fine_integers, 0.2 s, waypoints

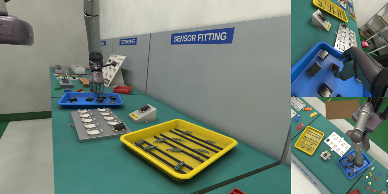R 450 162 853, 7 -2 -100, -21 -98 0, 27, tips 15 18 124, 15 75 126, 6 43 74, -10 40 66, -22 39 60. Base. Camera 208 -797 1096, 46 86 -23, 89 -46 7
45016,16164,85341,31109,-3276,1049,2678,1482,1767,12430,1474,7544,12554,636,4346,7427,-1020,3993,6589,-2168,3870,5986,0,0,0

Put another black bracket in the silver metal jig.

44792,16448,83933,31116,-3138,1034,2675,1494,1745,12431,1467,7544,12552,634,4351,7442,-1024,3983,6583,-2116,3868,5940,1,3,-2
